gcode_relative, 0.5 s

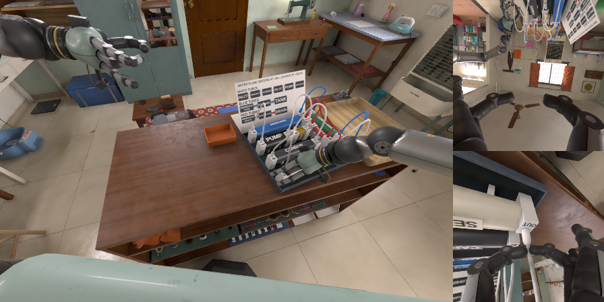R 520 -181 927, 23 56 -79, -85 52 12, 1, tips 0 -10 127, 23 78 145, 0 8 129, -23 78 145. L 535 240 1315, 22 -96 -17, 97 23 -1, 43, tips 0 31 129, 23 -102 129, 0 -29 131, -23 -103 129. Base. Head 6 50. Camera 128 9 1475, 63 6 -77, 10 -100 0

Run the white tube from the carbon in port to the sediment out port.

T1 G91 G1 X-0.1 Y-0.4 Z8.7 A-0.1 B0.1 C0.0 S0.0
T2 G91 G1 X-0.5 Y-0.3 Z0.3 A0.0 B0.0 C0.0 S43.0
